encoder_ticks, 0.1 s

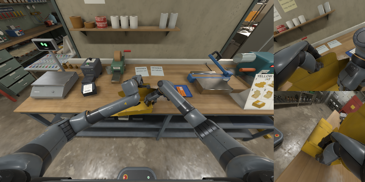R joints 37 25 -29 72 74 -80 -69, 588 -114 900, 0 1 -100, -7 100 1, 14, tips 16 36 122, 25 66 124, 6 68 123, -14 68 121. L joints 39 29 -54 106 1 -66 80, 623 -32 1090, 33 -30 -89, -94 -4 -33, 0, tips 17 -38 123, 24 -51 124, 6 -50 122, -13 -49 120. Torso joints 779. Base. Head 0 46. Camera 129 1 1535, 70 0 -72, 0 -100 0
2464,2337,1720,2866,2886,1141,1261,14,16,36,122,25,66,124,6,68,123,-14,68,121,2495,2378,1435,3250,2055,1301,2962,0,17,-38,123,24,-51,124,6,-50,122,-13,-49,120,779,0,0,2048,2049,2569

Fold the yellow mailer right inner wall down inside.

2468,2331,1717,2846,2884,1148,1251,1,22,69,106,23,43,115,6,58,120,-14,63,119,2496,2375,1433,3242,2058,1302,2961,0,23,-73,104,22,-33,116,6,-33,111,-13,-48,119,779,0,0,2048,2048,2570
